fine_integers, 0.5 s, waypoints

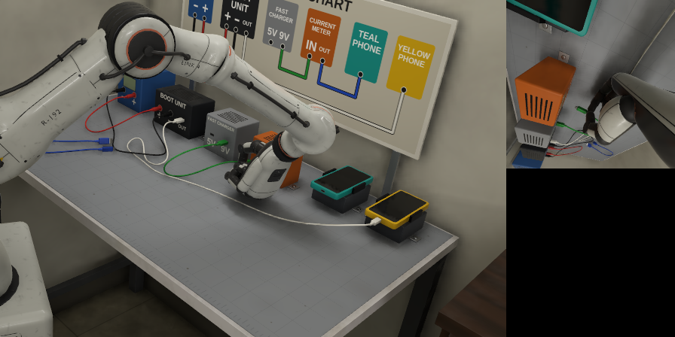R 665 249 57, -18 96 -19, -9 -21 -97, 0, tips 24 56 155, 26 75 157, 10 63 91, -14 61 81, -31 59 73. Base. Camera 60 -885 674, 45 78 -44, 89 -43 14
66544,24906,5653,-17691,-558,2272,0,2434,5607,15484,2638,7548,15726,963,6303,9102,-1438,6070,8075,-3103,5899,7325,0,0,0

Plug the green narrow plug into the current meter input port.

67936,25547,5552,-17589,-497,2497,0,2508,6072,15234,2708,7150,15528,960,6304,9131,-1504,6125,7989,-3073,5905,7313,7,-7,0
